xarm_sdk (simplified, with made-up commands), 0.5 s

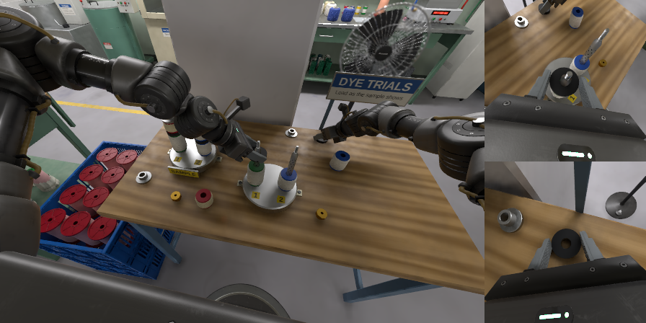R 807 -221 18, 54 31 -79, 50 -87 0, 55. L 499 42 182, 35 -62 -70, -87 -49 0, 54. Base. Head 11 49. Camera 127 15 559, 65 12 -75, 19 -98 0
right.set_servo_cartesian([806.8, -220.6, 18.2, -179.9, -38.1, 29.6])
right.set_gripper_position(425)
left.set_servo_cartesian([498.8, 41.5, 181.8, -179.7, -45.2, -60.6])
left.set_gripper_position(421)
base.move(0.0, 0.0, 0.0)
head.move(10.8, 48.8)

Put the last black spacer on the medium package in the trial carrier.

right.set_servo_cartesian([807.5, -220.6, 17.9, -179.9, -38.2, 29.6])
right.set_gripper_position(343)
left.set_servo_cartesian([499.3, 42.3, 139.5, -179.7, -45.2, -60.5])
left.set_gripper_position(575)
